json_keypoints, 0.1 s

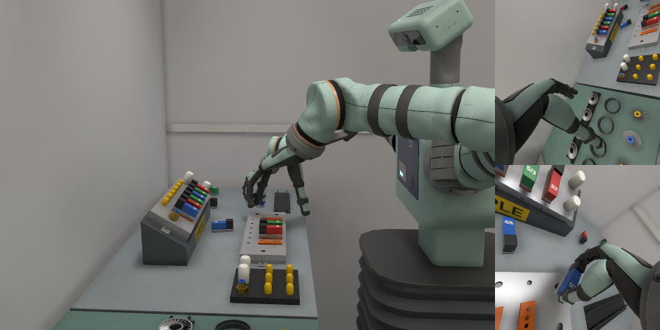R 456 -455 84, 0 -1 -100, 76 -65 1, 61, tips 11 3 105, 18 76 106, 4 77 105. L 371 296 298, 0 0 -100, -88 48 0, 81, tips 13 10 103, 18 -89 104, 3 -90 105. Base. Camera 366 1084 549, 7 -97 -22, -100 -7 0
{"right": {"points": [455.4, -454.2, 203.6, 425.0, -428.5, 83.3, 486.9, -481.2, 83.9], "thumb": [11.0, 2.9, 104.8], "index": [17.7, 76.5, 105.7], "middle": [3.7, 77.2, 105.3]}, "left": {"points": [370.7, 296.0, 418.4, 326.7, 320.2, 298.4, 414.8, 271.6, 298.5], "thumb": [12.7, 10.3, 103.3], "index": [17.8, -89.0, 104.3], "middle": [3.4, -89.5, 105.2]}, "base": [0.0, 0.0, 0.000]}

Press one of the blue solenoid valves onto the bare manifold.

{"right": {"points": [442.1, -421.8, 203.4, 413.5, -405.2, 83.3, 470.8, -439.6, 83.5], "thumb": [14.1, 46.8, 94.9], "index": [16.6, 46.5, 101.7], "middle": [3.4, 60.9, 103.2]}, "base": [0.1, 0.1, 0.000]}
